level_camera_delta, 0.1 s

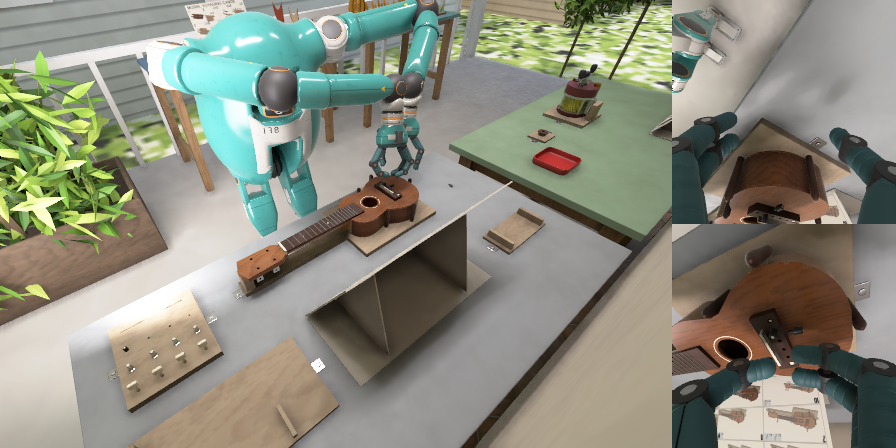R 140 539 769, 1 93 -35, 94 12 33, 13, tips 0 -16 130, 12 14 130, -12 14 131. L 191 587 918, -8 96 -27, 95 0 -30, 89, tips 0 54 145, 12 -53 147, -12 -53 147. Base. Camera 646, -2 68 73, 100 3 0

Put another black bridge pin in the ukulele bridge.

R504502502507470509501t500500499i500501500m500500500 L500500500500500500499t500500500i500500500m500500500
